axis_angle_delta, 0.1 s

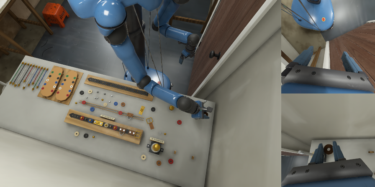R 644 -12 1017, 49 52 -70, 73 -69 0, 32. L 236 238 876, 0 0 -100, 0 100 0, 94. Base. Camera 607 -420 1953, -30 18 -94, 59 80 -4

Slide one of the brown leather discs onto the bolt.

right position: -2.8 2.7 3.8; rotation: 0.01 0.07 1.00 4.8; gripper: 2.3
left position: 0.0 0.0 0.0
base: 0.0 0.0 0.0
